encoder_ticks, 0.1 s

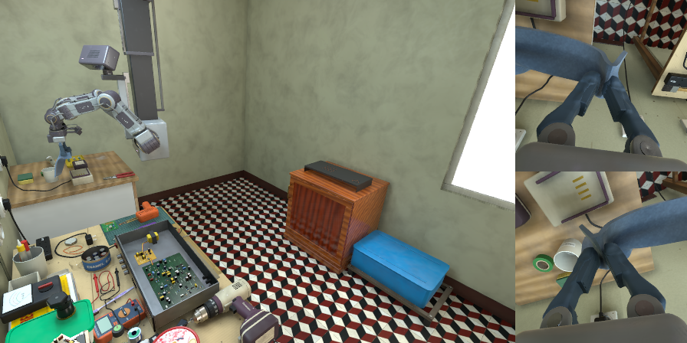R joints 138 -4 51 72 68 -58 -20, 421 -54 307, 0 0 -100, -1 100 0, 4. L joints 151 -9 26 84 12 -66 17, 420 58 308, 0 -1 -100, -1 100 -1, 3. Torso joints 387. Base. Camera 265 1625 758, -50 -78 -38, -85 53 4
3619,2004,2631,2866,2818,1387,1818,4,3770,1949,2345,3008,2183,1302,2237,3,387,0,0,2048

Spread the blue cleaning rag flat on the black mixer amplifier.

3620,2005,2632,2868,2818,1388,1819,6,3771,1949,2345,3009,2183,1303,2237,6,387,-15,61,2055
